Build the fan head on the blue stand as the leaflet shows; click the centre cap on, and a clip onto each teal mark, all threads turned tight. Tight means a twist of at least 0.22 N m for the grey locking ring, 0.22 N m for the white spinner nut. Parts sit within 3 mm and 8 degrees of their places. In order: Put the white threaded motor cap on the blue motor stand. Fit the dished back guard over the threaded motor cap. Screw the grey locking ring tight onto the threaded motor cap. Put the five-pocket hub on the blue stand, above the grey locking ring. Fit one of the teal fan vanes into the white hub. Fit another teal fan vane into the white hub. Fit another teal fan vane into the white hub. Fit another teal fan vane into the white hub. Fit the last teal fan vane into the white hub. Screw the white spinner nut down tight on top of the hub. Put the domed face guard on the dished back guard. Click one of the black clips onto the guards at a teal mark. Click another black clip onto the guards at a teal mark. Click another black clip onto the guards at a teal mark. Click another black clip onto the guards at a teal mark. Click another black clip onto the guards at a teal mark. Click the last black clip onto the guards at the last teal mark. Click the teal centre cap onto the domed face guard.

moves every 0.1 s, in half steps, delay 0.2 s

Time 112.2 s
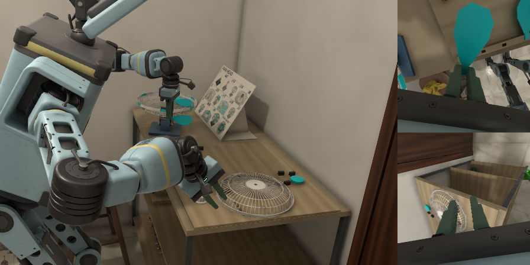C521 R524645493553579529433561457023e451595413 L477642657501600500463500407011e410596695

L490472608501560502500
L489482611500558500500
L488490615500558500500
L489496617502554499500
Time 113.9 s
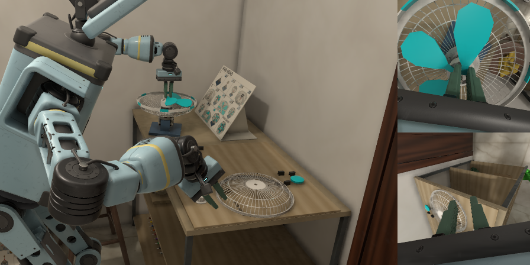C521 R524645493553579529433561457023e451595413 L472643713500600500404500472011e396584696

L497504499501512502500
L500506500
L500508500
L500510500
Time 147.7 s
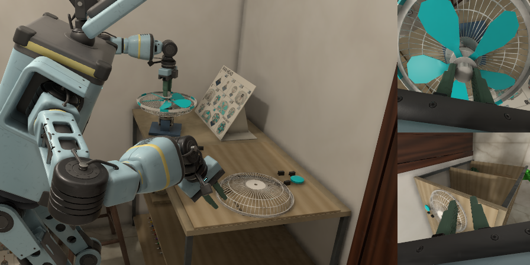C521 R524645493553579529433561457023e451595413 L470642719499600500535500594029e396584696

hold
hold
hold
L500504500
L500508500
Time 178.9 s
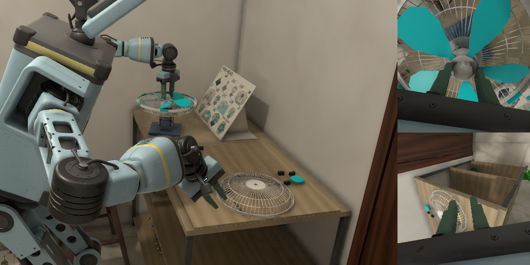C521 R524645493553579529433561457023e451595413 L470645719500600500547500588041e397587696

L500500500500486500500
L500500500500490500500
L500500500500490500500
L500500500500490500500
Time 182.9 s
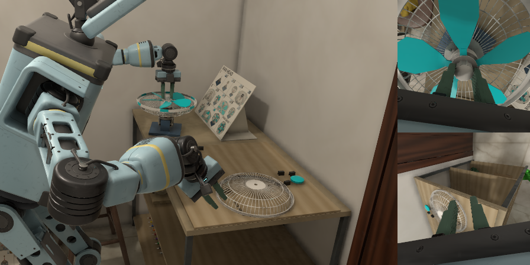C521 R523645493553579529433561457023e451595413 L470645719500600501599500512029e397598695

L503500501500544500500
L503500501500518500500
hold
hold
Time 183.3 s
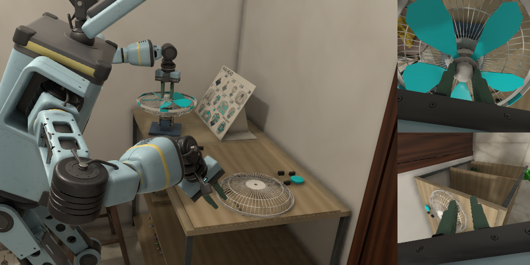C521 R523645493553579529433561457023e451595413 L470645719500600501598500482029e397597695

L502500499499526498500
L502500499499550498500
L502500499500556500500
L502500499500552500500
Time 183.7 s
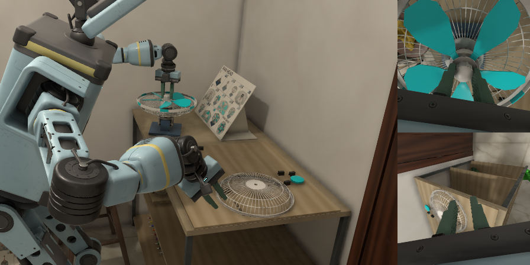C521 R524645493553579529433561457023e451595413 L470645719501600501595500469029e396596695

L502500499500536500500
L502500499500516500511
hold
hold
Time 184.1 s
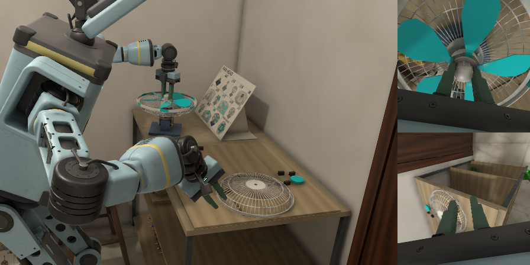C521 R523645493553579529433561457023e451595413 L470645719500600501582500443035e397595695

hold
hold
hold
L500480500
L500462500
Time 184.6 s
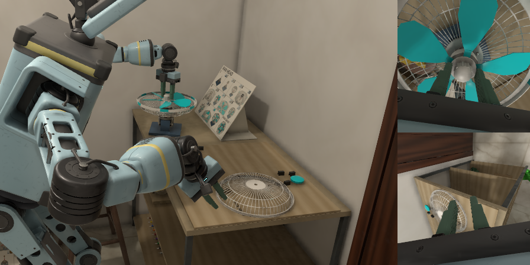C521 R524645493553579529433561457023e451595413 L470645719500600500581500442041e397595695

L500458500
L500466500
L500480500
hold
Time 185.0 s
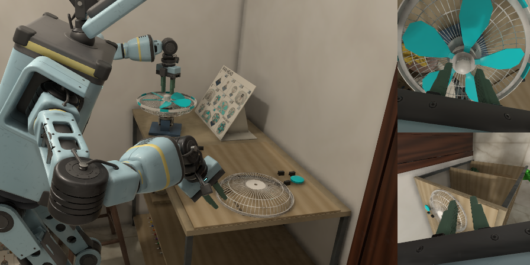C521 R524645493553579529433561457023e451595413 L470637719501600501581500442041e397592696

hold
hold
R512508517497482503540 L514500483500506500540
R526516536494462506540 L526502462500514500540
R536524547488444510540 L543502442502522499540
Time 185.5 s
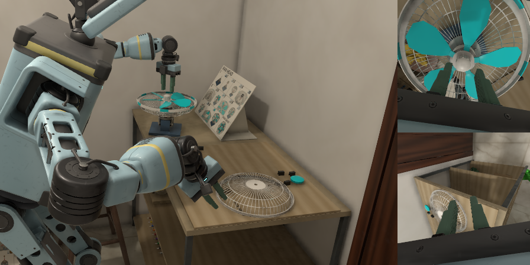C521 R524645493553580530434560455023e453596414 L470637718500600501581500442041e398593696

R537526551484430509540 L552502427502530499540e544536492
R533524550482424508540 L561502414501538497529e549530491
R532522547481422506535 L565502406501546497500e557526488
R530522543480420502500 L568504403501550497500e565520486
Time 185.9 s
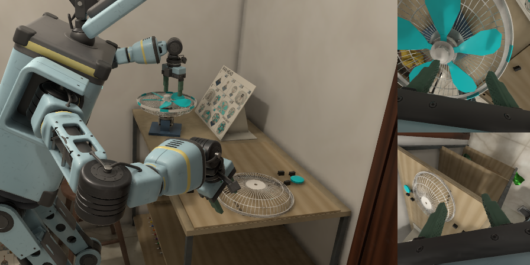C521 R531651504530586540457550425076e467600424 L480637705501600501569500427096e407600694

R530522541480420498500 L568508403501554497500e565522481
R531520538479420494500 L568512403501556496500e567516479
R532522536479422492500 L568518403499558496500e567518474
R534520535482422489500 L566524404499560496500
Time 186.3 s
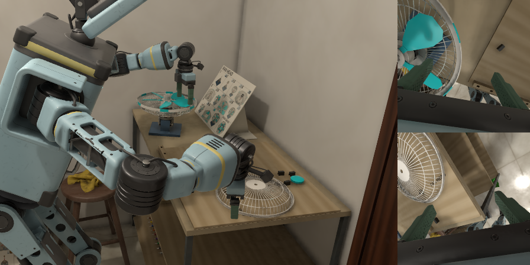C521 R539656514503594535516534407104e482602440 L497639681504600502530500405104e422605690

R534522535483420486500 L567532405499562496500
R537522538484420484500 L565534406498562494500
R540522540488422481500e534492581 L565536406498562494500
R542526541491422480500 L565538406499560496500
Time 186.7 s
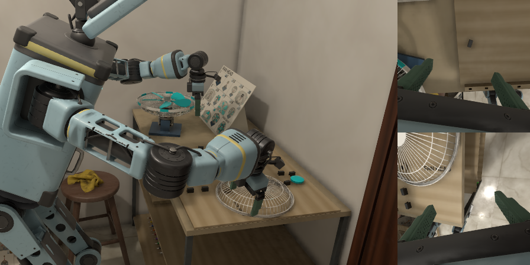C521 R545660521495597523564521426104e492603459 L510644662506600499490500401104e437611682

R546530544493422479500 L565538406499560496500
R540534540496434480500 L565538406499560496500
R531536532499448484500 L563536407499558496500
R520534517501468489500 L562536405497554497500
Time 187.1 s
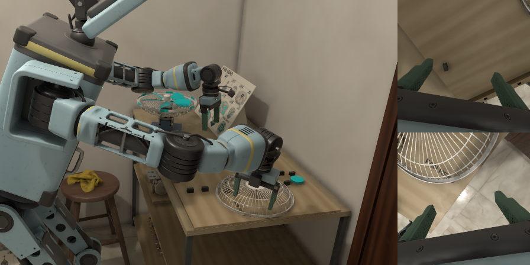C521 R554666531497599514596507473104e496603476 L524652642508600495446500416104e452615669

R508528506500488494500 L562536405497550497500
L563538407497548497500
R500506500500500500500 L560540412497544497500
L550542425497534497500
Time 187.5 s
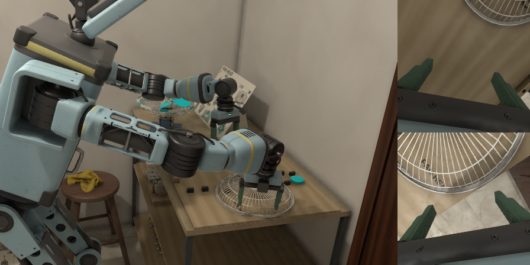C521 R558673534501599514600500492104e496606481 L538661621506599490417499444104e465616652

L537544444499524498500
L520540471499514498500
L508528491499506498500
L503516501
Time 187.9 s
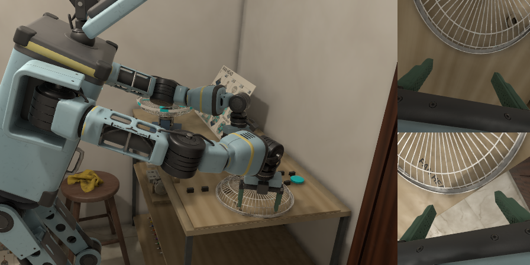C521 R558673534501599514600500492104e496606481 L548671606504599487406500466104e472615637

hold
hold
hold
R501512502 L499516498
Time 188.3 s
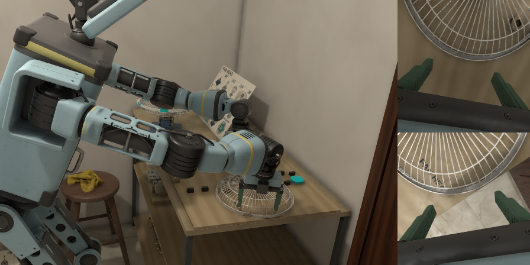C521 R558673534501599514600500492104e496606481 L549673606505599487406500467104e472616636

R504526505 L500530494
R502536506 L501540491
R501536504 L502540493
R501534502 L501534496
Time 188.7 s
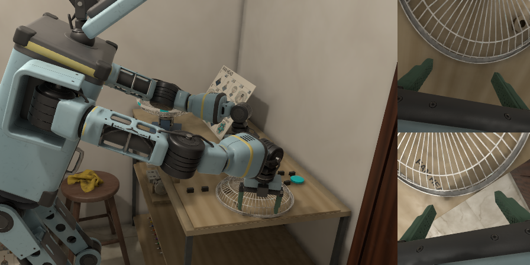C521 R558677535501599514600501492104e495608484 L549678605505599487406500467104e472617634

R501524502 L502526499
R501514502 L501516497
R499508504 L501508496
R500502506 L500502494
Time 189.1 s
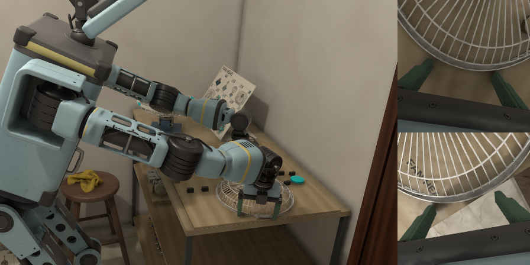C521 R558683535500599514600501492104e495611487 L549684604505599487406500467104e472619631

R500500506 L500500494
R500500506 L500500494
R500500506 L502500493
hold
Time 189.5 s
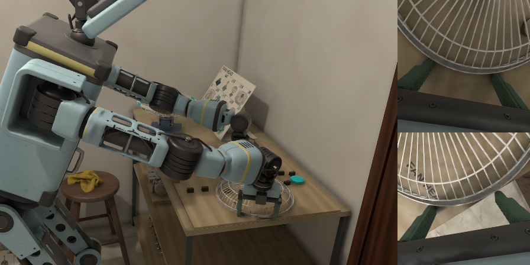C521 R558683536501599514600500492104e495611488 L549684603505599487406500467104e473619630

R500500506
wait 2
R500498506 L502498493
R500492506 L502492493
R500478506 L500478494
R497462505e507476481 L500460494
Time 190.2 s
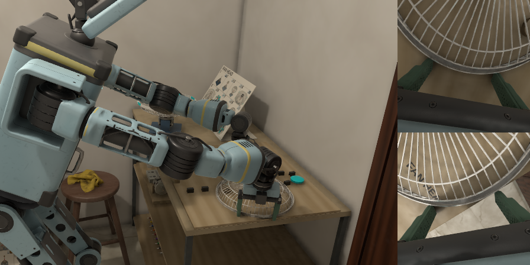C521 R558683536501599513600500492104e495610489 L549684603504599488406500467104e473619630

R497446505 L500446494
R500434506 L500434494
R500430506 L500430494
R498426507 L500428494
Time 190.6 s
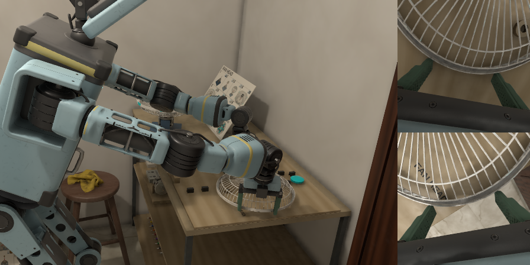C521 R558674536501599513600500492104e496605484 L549675603505599488406500467104e473616633

R498426507 L500426494
R500426506 L500424494
R500426506 L500426494
R500426506e503460491 L500426494
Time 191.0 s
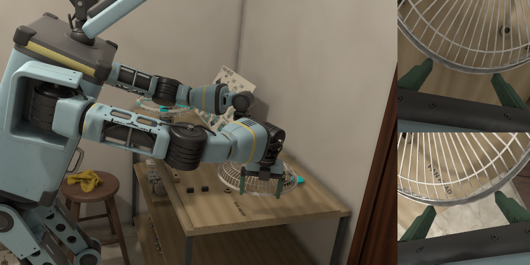C521 R558659536501599513600500492104e498598481 L549660603505599488406500466104e474611636

R498428507 L500428494
R498430507 L500430494
R498440507 L500440494
R500452506 L500452494
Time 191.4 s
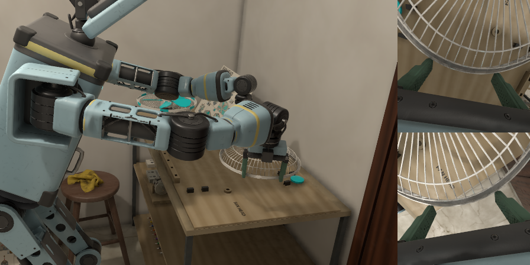C521 R558644536501599513600500492104e498590480 L549645603505599488406500466104e476604637

R499468504 L500466494
R498476507 L500476494e503484503
hold
R498494507
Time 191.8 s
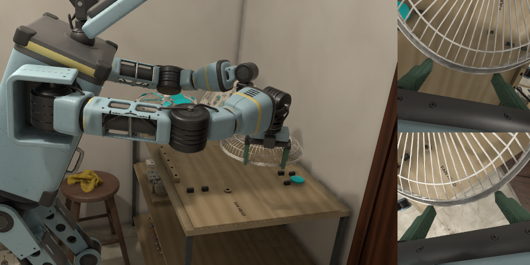C521 R558635536501599513600500492104e499587480 L549636603505599488406500466104e477600637

L500496494
hold
hold
hold
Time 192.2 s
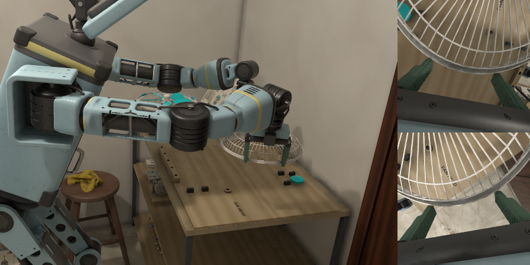C521 R558634536501599513600500492104e499587480 L549635603505599488406500466104e477600637

hold
B500500502
B500500505
B501500508
B501501510
B501501512
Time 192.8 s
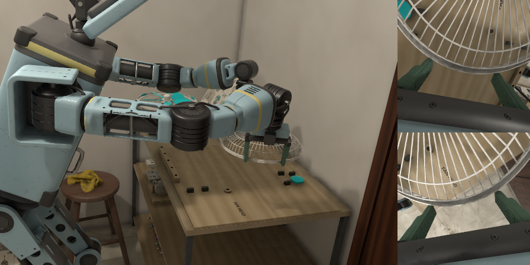C521 R558634538501599513600500493104e500587481 L548635605505599488406500465104e476600639

B501500513
B501500515
B502501516
B502501517
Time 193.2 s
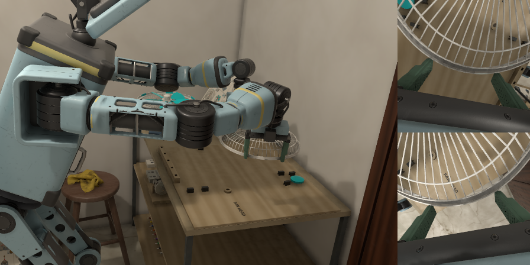C521 R559634545500599513600500497104e503587486 L547635612505599488408500461104e473600642

B501500517
B501500516
B501501515
B502501514
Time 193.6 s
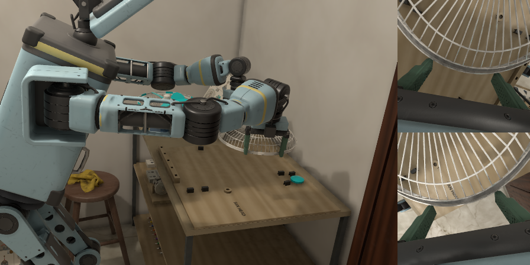C521 R560634554500599513600500503104e507587492 L544635620506599488410500457104e469600646

B501500513
B501500511
B501500509
B501500507
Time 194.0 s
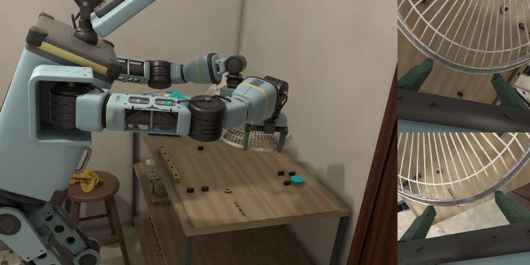C521 R560634562499599513600500507104e509587497 L541635626506599488412500453104e465600650

hold
B500500502
B500500502
B500501504
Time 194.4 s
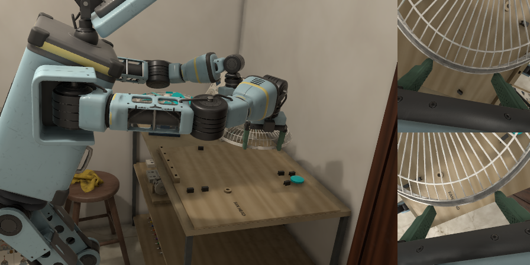C521 R560634564499599513600500508104e510587498 L540635628506599488412500452104e464600651

B501501506
B501500509
B501500512
B501500514
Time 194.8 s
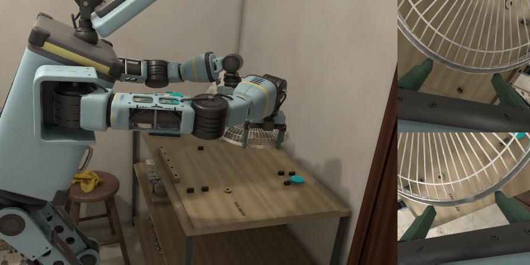C521 R560634567499599513600500510104e511587500 L539635631507599489413500450104e462600652

B501501515
B501501515
B502501516
B502500517
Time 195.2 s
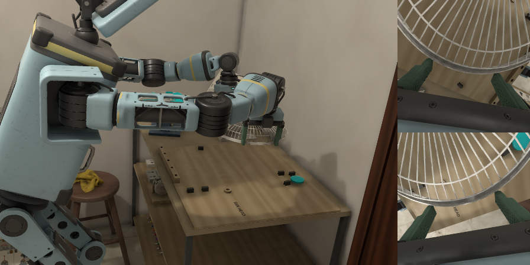C521 R559634574498599513599500514104e514587506 L536635638507599489416500446104e458600655

B501500516
B501500515
B501501514
B501501513
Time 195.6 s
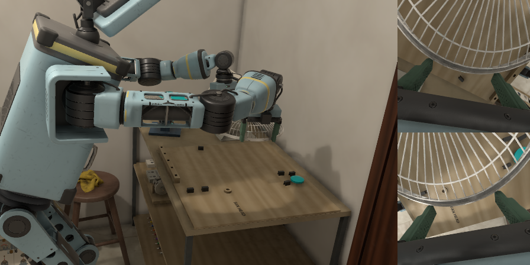C521 R558634584497599513598500520104e516587512 L531635645508599489419500442104e453600658

B501500511
B501500509
B501500506
B500500504
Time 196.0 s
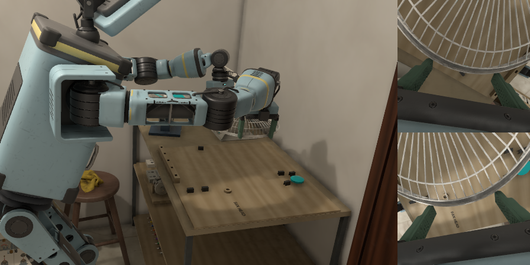C521 R558634589497599513597500523104e518587517 L529635650508599490421500439104e450600661

hold
B500500502
B501500504
B501501507
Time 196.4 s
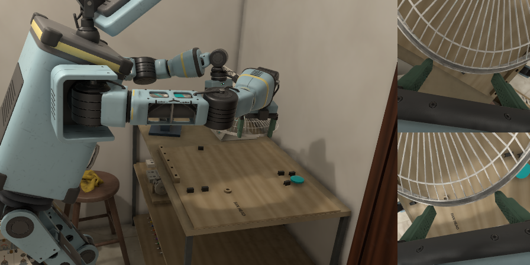C521 R557634590497599513597500523104e518587518 L528635651508599490421500439104e449600661

B501501509
B501500511
B501500514
B501500515
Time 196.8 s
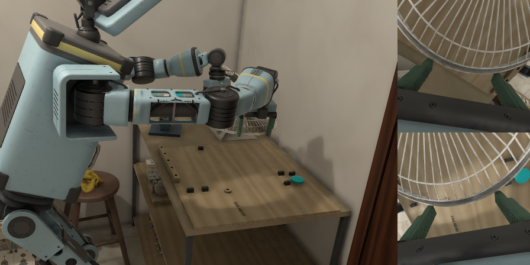C521 R556634596496599512596500526104e519587521 L525635655508599490423500436104e446600663

B501501516
B502501516
B502501517
B501500516
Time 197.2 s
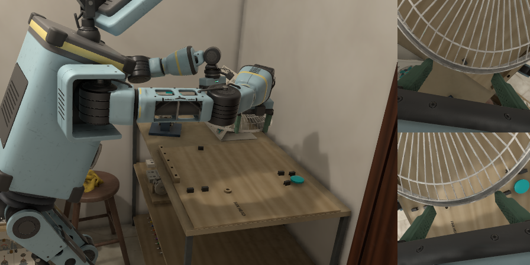C521 R555634603496599512595500530104e521587528 L521635661509599490426500433104e441600666

B501500516
B501501515
B501501513
B501500511
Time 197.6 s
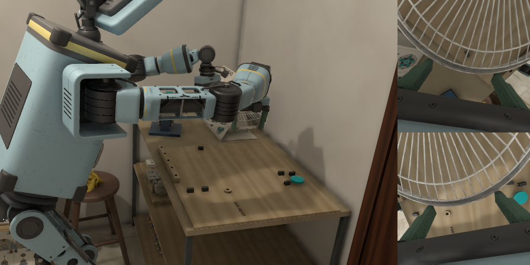C521 R552634611495599512594500535104e522587534 L516635667509599491429500430104e436600668

B501500509
B501500507
B501500505
hold
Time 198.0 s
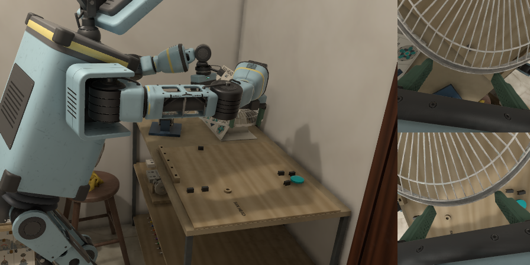C521 R551634616495599512593500538104e523587538 L513635671510599491431500427104e433600669

B500500501
B500500503
B500500506
B501501509
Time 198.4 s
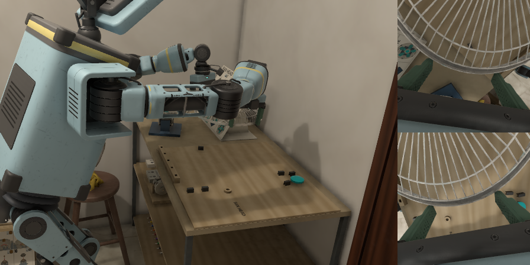C521 R550634617495599512592500539104e523587539 L512635672510599491432500427104e432600670

B501501511
B501500512
B501500514
B502501515
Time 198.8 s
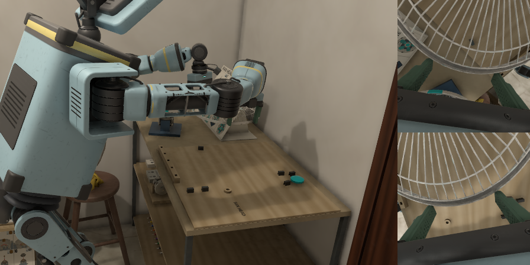C521 R549634622495599512591500541104e524587543 L508636676510599491434500425104e429600671

B502501516
B501501517
B501500517
B501500516
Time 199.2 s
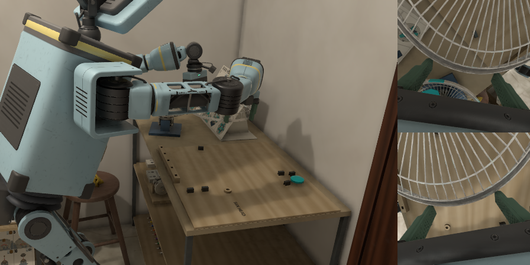C521 R546634630494599511589500546104e525587550 L503636682510599492438500422104e423600673

B501500515
B501501514
B502501512
B501500510
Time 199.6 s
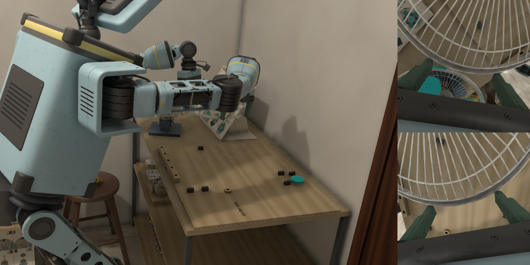C521 R542634638493599511586500550104e525587557 L496635687511599492442500419104e418600675

B501500508
B501500506
B500500503
B500500502
